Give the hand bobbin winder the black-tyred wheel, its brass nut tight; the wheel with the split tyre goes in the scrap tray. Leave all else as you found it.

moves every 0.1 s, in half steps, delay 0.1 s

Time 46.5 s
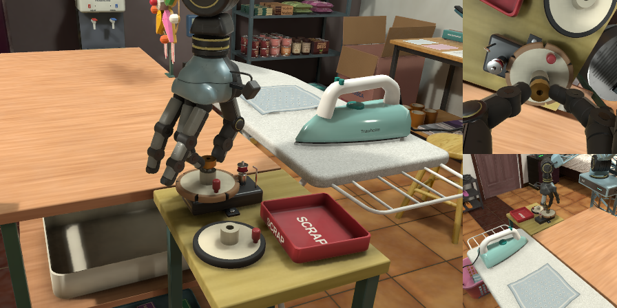C524 R493582433500600499440500420020t500477675i530608670m500521678r470596676e393457450

R500500502502402500500e515462456
R500500502502400500500
R500500502500400500500
R500498502500400500500
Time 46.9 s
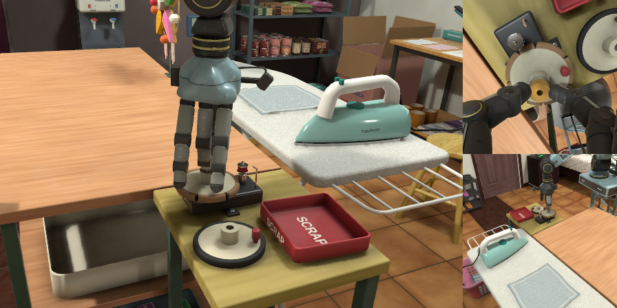C524 R493582433500600500506500400020t500477675i530608670m500521677r470595676e397450440

R500500502500400500500
R500500502502400500500
R500498502502398500500e519474452
R500498502502398500500
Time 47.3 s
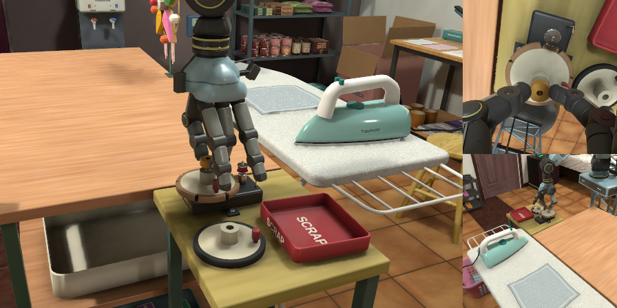C524 R493582433500600500563500423020t500477675i530608670m500521678r470595676e400445432

R500498502500406500500
R500496500500418502500
R500496500500440502500
R500496500502462500500
